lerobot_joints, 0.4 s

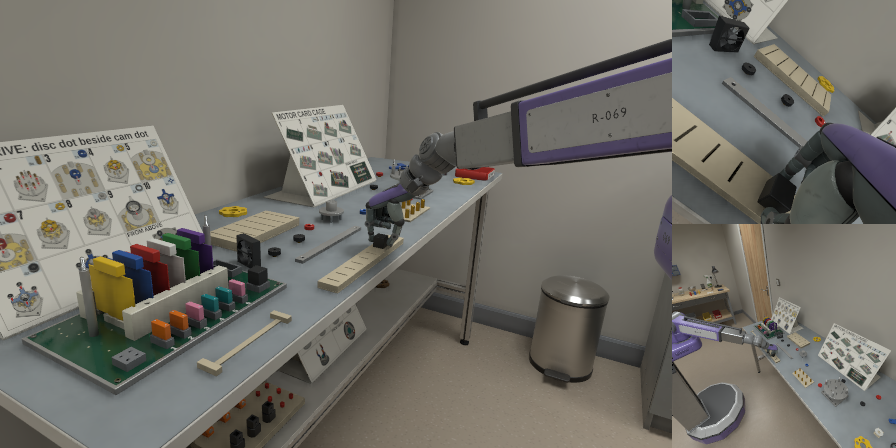R joints 48 74 132 30 -47 -52, 552 -447 35, 0 1 -100, 98 -20 0, 13, tips 15 26 122, 15 71 123, 6 37 87, -9 32 78, -18 32 70. Torso joints 704. Base. Camera 336 520 394, 30 -90 -32, -95 -32 2
{"j1.pos": 48.5, "j2.pos": 74.0, "j3.pos": 131.9, "j4.pos": 29.8, "j5.pos": -47.2, "j6.pos": -52.0, "grip.pos": 14, "thumb_x.pos": 15.2, "thumb_y.pos": 25.8, "thumb_z.pos": 122.0, "index_x.pos": 15.1, "index_y.pos": 70.8, "index_z.pos": 122.8, "middle_x.pos": 6.5, "middle_y.pos": 36.6, "middle_z.pos": 87.1, "ring_x.pos": -8.8, "ring_y.pos": 31.6, "ring_z.pos": 78.5, "little_x.pos": -18.1, "little_y.pos": 32.4, "little_z.pos": 69.9, "t1.pos": 704.4, "forward.pos": 0.0, "left.pos": 0.0, "turn_left.pos": 0.0}

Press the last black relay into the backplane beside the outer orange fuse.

{"j1.pos": 48.5, "j2.pos": 74.0, "j3.pos": 132.3, "j4.pos": 29.8, "j5.pos": -47.2, "j6.pos": -52.0, "grip.pos": 5, "thumb_x.pos": 15.3, "thumb_y.pos": 32.0, "thumb_z.pos": 122.1, "index_x.pos": 16.1, "index_y.pos": 64.5, "index_z.pos": 122.9, "middle_x.pos": 6.5, "middle_y.pos": 36.7, "middle_z.pos": 87.1, "ring_x.pos": -8.8, "ring_y.pos": 31.4, "ring_z.pos": 78.0, "little_x.pos": -17.9, "little_y.pos": 32.7, "little_z.pos": 70.6, "t1.pos": 704.4, "forward.pos": 0.0, "left.pos": 0.3, "turn_left.pos": 0.0}
